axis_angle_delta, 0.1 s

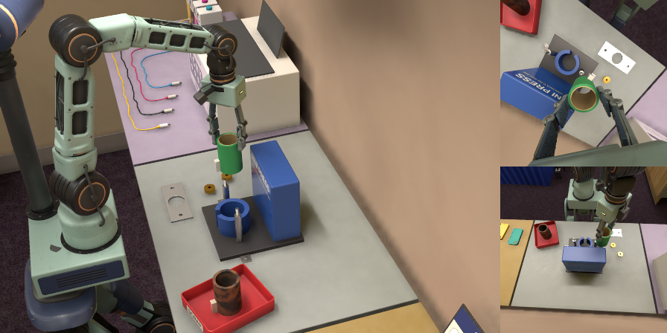R 418 114 234, 1 0 -100, -74 67 -1, 62. Base. Camera 110 -1371 1279, 19 78 -60, 96 -27 -5

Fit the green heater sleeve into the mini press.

position: -1.4 -4.8 0.0; rotation: -0.16 0.39 -0.90 1.7; gripper: 5.2
base: 0.0 0.0 0.0
